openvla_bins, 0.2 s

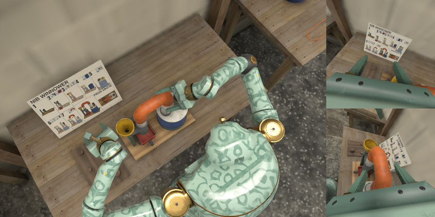R 4 -32 1143, -80 24 55, -45 -84 -30, 77. L -281 97 1090, -54 -30 79, 71 -67 23, 72. Base. Camera 1495, 0 -33 -94

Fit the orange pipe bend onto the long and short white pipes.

142 132 94 128 128 128 178 128 128 128 128 128 128 166 128 128 128
